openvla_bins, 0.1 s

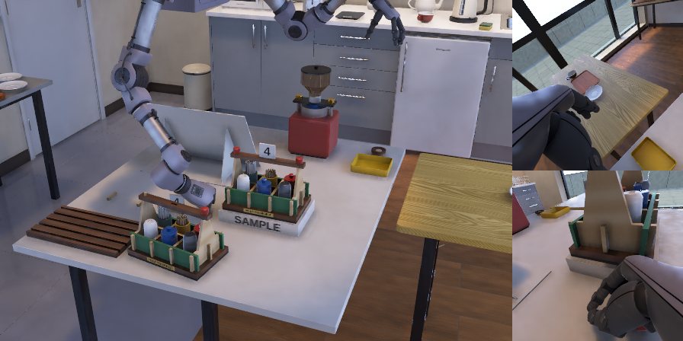R -164 98 1920, 6 40 92, 97 21 -16, 0, tips 15 42 123, 21 51 125, 5 45 64, -12 42 58, -28 40 52. L 456 -476 2057, -15 93 35, -80 -32 51, 96, tips 15 12 123, 26 -105 124, 5 -106 125, -16 -106 122, -40 -102 103. Base. Camera 966, -1 -90 -44

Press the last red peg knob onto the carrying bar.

128 122 125 128 128 128 0 128 124 128 128 132 128 128 128 130 128 127 130 128 127 129 128 128 128 128 128 128 255 128 128 128 128 128 128 128 128 128 128 128 128 128 128 128 128 128 128
